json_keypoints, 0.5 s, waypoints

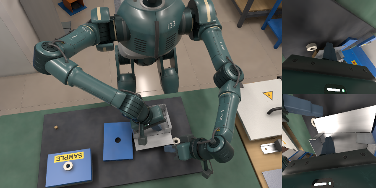R 469 -52 907, -1 44 -90, 4 -89 -44, 0. L 550 -30 895, -35 -58 -73, 29 -81 51, 0. Base. Camera 798 -166 1669, -54 8 -84, 16 99 0
{"right": {"points": [469.9, -104.9, 1014.2, 468.6, -42.6, 911.1, 469.5, -60.5, 902.2]}, "left": {"points": [592.4, 39.4, 982.6, 552.7, -38.6, 899.8, 547.0, -22.3, 889.6]}, "base": [0.0, 0.0, 0.000]}

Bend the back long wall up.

{"right": {"points": [469.9, -103.0, 999.1, 468.8, -42.1, 895.2, 469.3, -61.0, 886.2]}, "left": {"points": [577.1, 41.7, 997.8, 537.9, -36.2, 914.8, 532.2, -20.0, 904.6]}, "base": [0.5, -0.4, 0.000]}
